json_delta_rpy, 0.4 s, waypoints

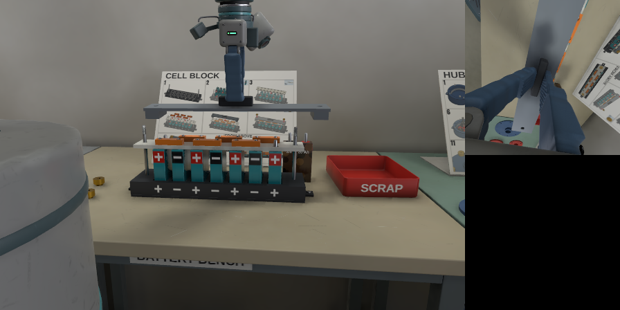R 406 -368 1016, 7 -2 -100, 97 -21 7, 13. Base. Camera -311 -275 1079, 96 -11 -25, -12 -99 -1

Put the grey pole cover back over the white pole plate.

{"arm": {"position": {"x": 43.4, "y": 33.7, "z": -14.4}, "rotation": {"roll": 1.2, "pitch": 3.1, "yaw": -1.1}, "grip": 0.00}, "base": {"forward": 0.1, "left": -0.1, "turn_left": 0.0}}
